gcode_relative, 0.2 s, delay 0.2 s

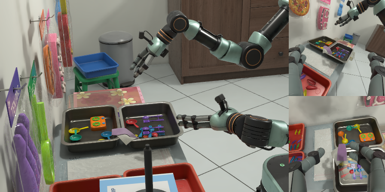R 737 -155 719, 67 1 -74, -5 -100 -7, 50, tips 0 -34 145, 12 33 146, -12 33 146. L 586 192 708, 40 -91 -13, -89 -42 19, 126, tips 0 75 145, 12 -74 147, -12 -74 147. Camera 916 1405 1329, -12 -90 -41, -99 15 -4

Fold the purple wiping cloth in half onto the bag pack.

T1 G91 G1 X0.1 Y0.0 Z-17.3 A0.0 B0.0 C0.0 S50.4
